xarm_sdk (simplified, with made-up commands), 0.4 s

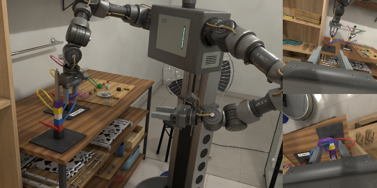R 585 -115 226, 3 -5 -100, 87 50 0, 48. L 380 236 267, 57 -82 -8, -82 -57 0, 54. Base. Camera 1026 981 703, -57 -75 -35, -81 58 8
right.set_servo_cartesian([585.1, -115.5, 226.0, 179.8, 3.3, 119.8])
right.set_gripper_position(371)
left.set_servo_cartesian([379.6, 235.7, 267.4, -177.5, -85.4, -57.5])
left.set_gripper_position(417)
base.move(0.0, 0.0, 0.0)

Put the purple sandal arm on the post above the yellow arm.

right.set_servo_cartesian([585.1, -115.9, 225.9, 179.9, 3.3, 119.9])
right.set_gripper_position(494)
left.set_servo_cartesian([379.5, 235.6, 267.2, -177.6, -85.4, -57.4])
base.move(0.3, 0.0, 0.0)
